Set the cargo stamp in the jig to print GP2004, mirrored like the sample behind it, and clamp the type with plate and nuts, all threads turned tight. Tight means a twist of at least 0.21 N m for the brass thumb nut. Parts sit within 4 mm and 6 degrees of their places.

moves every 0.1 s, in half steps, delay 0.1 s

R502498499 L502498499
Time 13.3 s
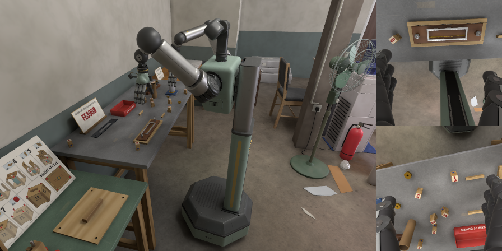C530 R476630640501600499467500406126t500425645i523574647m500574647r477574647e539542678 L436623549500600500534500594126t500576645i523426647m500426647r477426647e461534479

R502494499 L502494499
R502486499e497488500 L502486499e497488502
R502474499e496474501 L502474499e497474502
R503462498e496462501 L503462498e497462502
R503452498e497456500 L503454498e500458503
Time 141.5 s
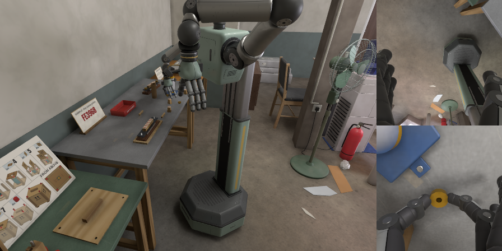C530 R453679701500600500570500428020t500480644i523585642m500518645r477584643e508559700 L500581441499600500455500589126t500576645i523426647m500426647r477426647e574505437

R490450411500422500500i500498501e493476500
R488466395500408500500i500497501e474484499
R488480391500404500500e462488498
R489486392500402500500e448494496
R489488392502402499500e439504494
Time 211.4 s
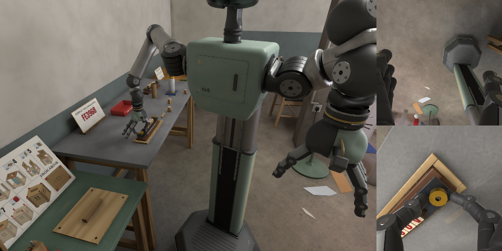C530 R427671529500600501426500433032t500474645i523600631m500524646r477601631e455538563 L565582330500600499416500555126t500576645i523426647m500426647r477426647e631505363

R503500500499394498500
R504498502500392497500e477484485
R501498502500394500500
R503500500500394500500
R504500502500394500500e479486485
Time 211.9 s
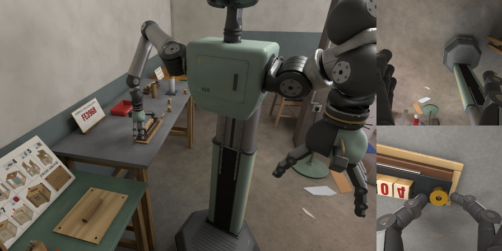C530 R427671529500600500517500401032t500474645i523602629m500524646r477602629e449534559 L564582330500600499416500555126t500576645i523426647m500426647r477426647e631505363

R502498503500394500500
R502498503500394500500e482488486
R501498502500394500500
R501498502500394500500e485492486
R504500502502394499500
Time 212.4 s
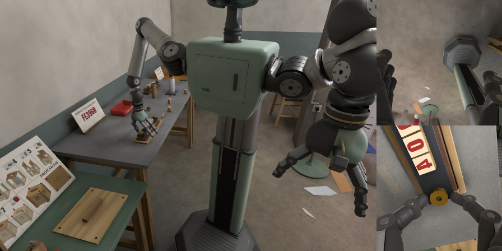C530 R427671529500600500592500462032t500474645i523602629m500524646r477602629e443530555 L564582330500600499416500555126t500576645i523426647m500426647r477426647e631505363

R501502502500392500500e482494486
R502504503500400500500
R501502502500438500500
R501500502
hold
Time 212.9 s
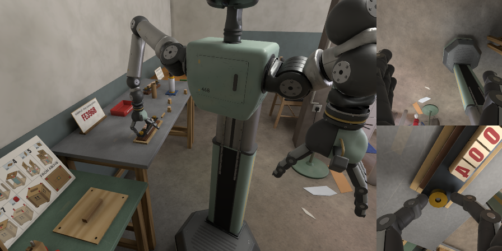C530 R427672530500600500589500545032t500474645i523602629m500524646r477602629e438528551 L564582330500600499416500555126t500576645i523426647m500426647r477426647e631505363

hold
R503498500501504502500t500501500m500499500
R503498500501506502500t500505500m500496500
R501500502498506501500
R501500502498506501500m500496500
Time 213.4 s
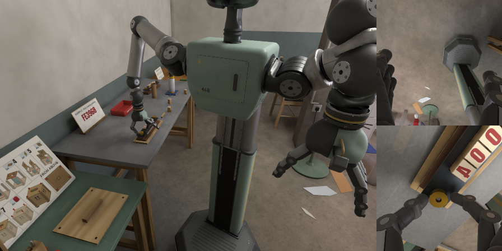C530 R427672530500600501590500544030t500475645i523602629m500523646r477602629e438528551 L564582330500600499416500555126t500576645i523426647m500426647r477426647e631505363

R503498500500510500500t500501500m500499500
R503498500500518500500t500510497i500499502m500484495r500497502
R503500500500552500500t500519492i500496503m500472487r500494505e510506510
R503500500498586501500t500522490i500494505m500468484r500494505
R503498500498602501500t500522490i500494505m500469484r500494505e520510518
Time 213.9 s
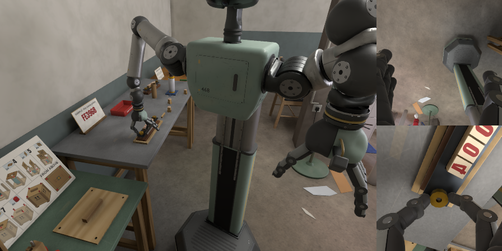C530 R427672529500600500597500524022t500479645i523601630m500519646r477600631e440529552 L564582330500600499416500555126t500576645i523426647m500426647r477426647e631505363

R503498500500604500500t500522491i500494505m500469485r500494505
R503498500500606500500t500521492i500494505m500470486r500493505e523512518
R502498499498606501500t500520492i500493505m500471486r500493504
R502498499500606503500i500493504r500493504
R500498500498606501500t500519492i500493504m500472487r500493504e517512513
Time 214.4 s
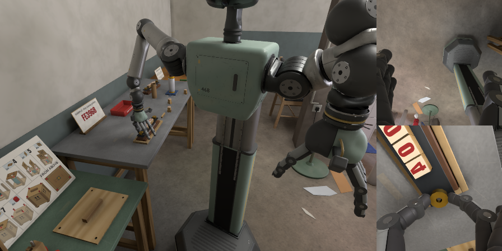C530 R427672529500600500574500433021t500480644i523592637m500518646r477590639e445532557 L564582330500600499416500555126t500576645i523426647m500426647r477426647e631505363

R500498500498606501500i500493504m500473488r500493504e526516518
R500498500498606501500t500519493i500493504r500493504
R500498500500604500500i500493504
R500498500500606500500e519518513
R500498500498604501500
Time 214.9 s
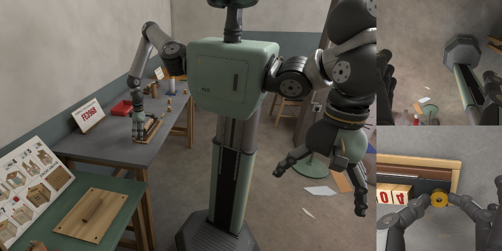C530 R427672529500600500484500401021t500480644i523582643m500518646r477581644e450536561 L565582330500600499416500555126t500576645i523426647m500426647r477426647e631505363

R500498500500604503500t500518493i500498501m500475489r500499500
R500498500500606500500e522520514
R500498500498606501500t500517494m500476490r500499500
R501498502498604501500i500499500r500499500
R501498502498606501500e525524511
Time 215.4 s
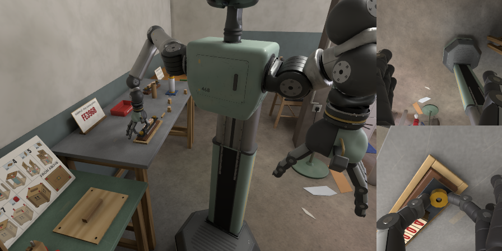C530 R427672529500600500409500459022t500479645i523579645m500518646r477579645e457541565 L564581330500600499416500555126t500576645i523426647m500426647r477426647e631505363

R501498502500606500500t500516494i500499500m500477490
R501498502501598502500
R501500502501560502500t500515494m500478491e515516507
R501498502500520500500
hold
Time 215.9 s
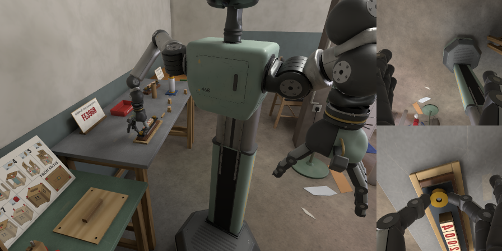C530 R427673529499600501409499542022t500479645i523577645m500519646r477578645e462546567 L565581330500600499416500555126t500576645i523426647m500426647r477426647e631505363

hold
R500498500498502501500t500511496m500484494
R500498500498504501500t500504499m500494498
R500498500500506500500t500499500m500501500
hold
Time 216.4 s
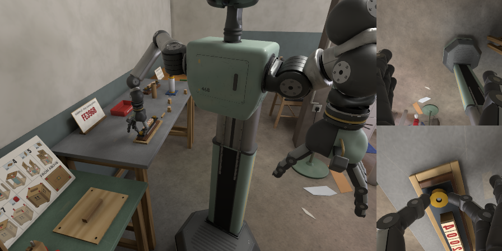C530 R427672529499600500411500545023t500479645i523577645m500519646r477578645e463547567 L565582330500600499416500555126t500576645i523426647m500426647r477426647e631505363

R500500500500500500500t500499500
R501500502500496500500m500501500
R503498500500492500500t500497500m500503500
R503496500500480500500
R501496502500446500500
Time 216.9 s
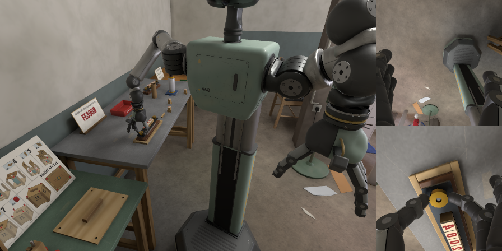C530 R427672529500600500410500544027t500477645i523577645m500521646r477578645e462546567 L565582330500600499416500555126t500576645i523426647m500426647r477426647e631505363

R501496502500412500500i500511494r500511494e481478491
R502496499500396500500i500514492m500501500r500517491
R502498499500394500500i500514492r500515492e480480490
R501498502502394499500i500512492r500512492
R501498502502394499500i500510493r500509492e480482490
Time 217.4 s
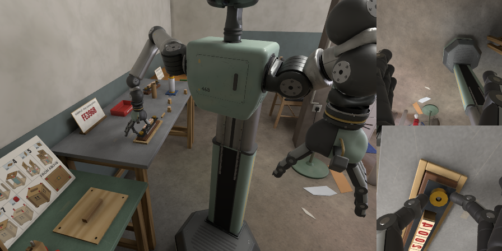C530 R427672529499600500405499468032t500474645i523589639m500524646r477592638e458541565 L564582330500600499416500555126t500576645i523426647m500426647r477426647e631505363

R503500500500392500500i500508494r500508493
R503500500500392500500i500506496
R504498502502394499500i500505497e478482486
R503498500502394499500
R501498502500394500500i500501499
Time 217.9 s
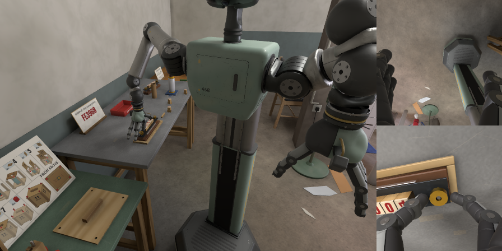C530 R427672529500600500477500403032t500474645i523602630m500524646r477602630e451536561 L564581330500600499416500555126t500576645i523426647m500426647r477426647e631505363

R501500502500392500500i500501499e481486487
R503500500500394500500
R504498502502394499500e483488487
R502498503502394499500
R501500502500392500500
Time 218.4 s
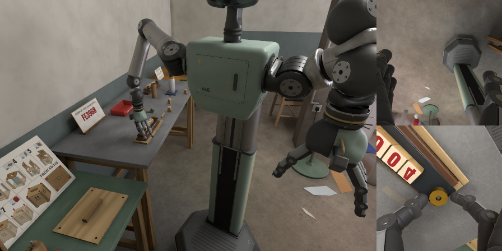C530 R427672529500600500570500428032t500474645i523601631m500524646r477602629e446532557 L564582330500600499416500555126t500576645i523426647m500426647r477426647e631505363

R501500502500394500500e482488486
R501500502500394500500
R501502502500394500500e483492487
R502504503500400500500
R502502503500438500500
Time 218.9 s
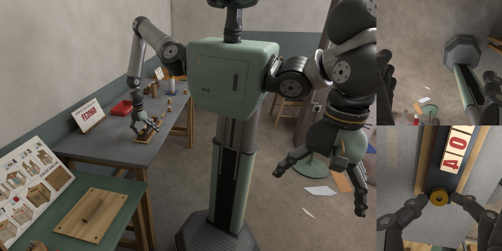C530 R427672529500600500598500521032t500474645i523601631m500524646r477602629e440529553 L564582330500600499416500555126t500576645i523426647m500426647r477426647e631505363

R501500502500478500500
hold
hold
R504498502501504502500t500502500m500499500
R504498502503506500500t500505500m500495500
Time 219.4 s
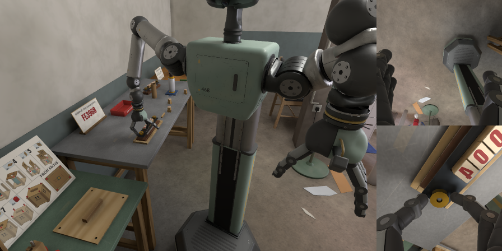C530 R427673529500600500588500547032t500474645i523601631m500524646r477602629e438528551 L564582330500600499416500555126t500576645i523426647m500426647r477426647e631505363

R503498500500506500500
R503498500500506500500t500505500m500495500
R501498502500510500500t500503499i500501499m500496499
R503500500500518500500t500510496i500499501m500485494r500497503
R503500500498552501500t500517493i500496503m500475489r500495504e514506512
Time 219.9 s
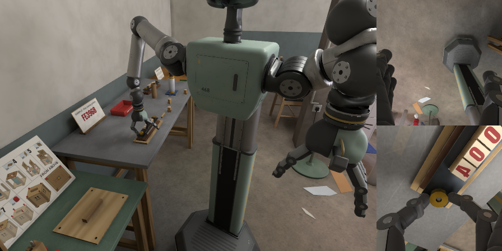C530 R427672529500600501591500541025t500478645i523601631m500520647r477602629e439528552 L564582330500600499416500555126t500576645i523426647m500426647r477426647e631505363

R503498500498588501500t500517493i500493505m500476489r500494505
R503498500498604501500t500518493i500493506m500475489r500494505
R503498500500606500500i500493505r500494505e519510516
R503498500500606500500i500493504r500493505
R503498500500606503500i500493504r500493504e522512516
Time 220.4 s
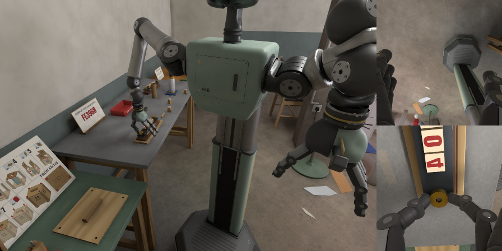C530 R427673529500600500594500467021t500479644i523593637m500518646r477595635e442531555 L564581330500600499416500555126t500576645i523426647m500426647r477426647e631505363

R502498499500606503500t500517494i500493504m500476490r500493504
R500498500498606501500i500493504r500493504e522514516
R500498500498606501500i500493504r500493504
R500498500500606500500t500516494i500494503m500477490r500493504e521516515
R500498500500606500500r500493503
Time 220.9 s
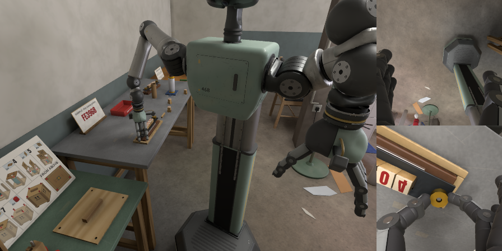C530 R427673529499600500523500403021t500479645i523583643m500518646r477585642e448534559 L564581330500600499416500555126t500576645i523426647m500426647r477426647e631505363

R500498500500606503500e523518515
R500498500500604503500t500515494i500498501m500478491
R500498500498606501500e522516514
R500498500500608500500
R501498502500608500500e524524512
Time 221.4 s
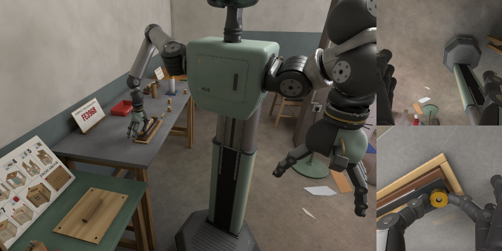C530 R427673529500600500431500428021t500479645i523578645m500518646r477578645e454539563 L565581330500600499416500555126t500576645i523426647m500426647r477426647e631505363

R501498502500606503500
R501498502500606503500
R501498502498606501500m500479491e525522511
R501498502498598501500
R501498502500560500500
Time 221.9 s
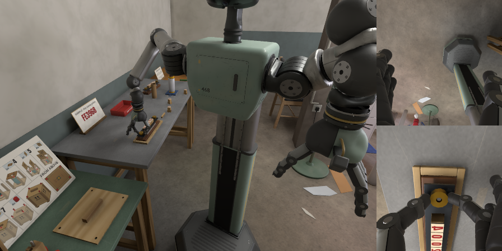C530 R427673529500600500402500520021t500479645i523578645m500518646r477578645e461545566 L565582330500600499416500555126t500576645i523426647m500426647r477426647e631505363

R501498502500522500500
hold
hold
R501498502500502500500t500511496m500483494
R503498500500504500500t500504499m500494498
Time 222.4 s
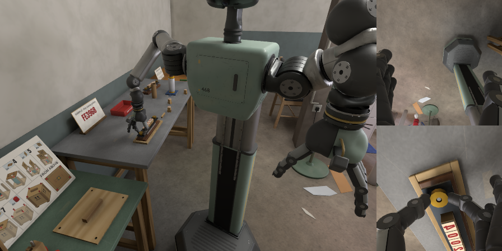C530 R427673529500600500411500546021t500479645i523578645m500518646r477578645e462546567 L565582330500600499416500555126t500576645i523426647m500426647r477426647e631505363

R503498500500504500500t500499500m500501500
hold
Rt500499500
R501498502500498500500t500499500m500500499
R501498502500492500500t500497500i500502499m500502500r500502499
